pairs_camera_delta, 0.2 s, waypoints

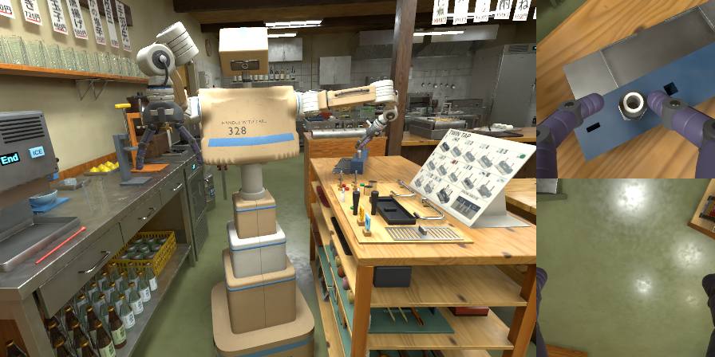R -247 -43 690, 4 95 30, 97 -11 21, 126, tips 0 -74 146, 0 74 147. L 505 -181 1496, -40 60 69, 75 -23 63, 36, tips 0 27 146, 0 -26 146. Base. Camera 1296, -4 -95 -30

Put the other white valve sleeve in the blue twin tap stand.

R: position x=+0 y=+1 z=+0 rotation rx=+0.1 ry=+0.0 rz=-0.1 | L: position x=-21 y=+1 z=-43 rotation rx=+0.0 ry=-0.1 rz=+0.1 grip=+1 thumb thumb_x=+0 thumb_y=+0 thumb_z=+0 index index_x=+0 index_y=-1 index_z=+0 | base forward=+0 left=+0 turn_left=+0.0
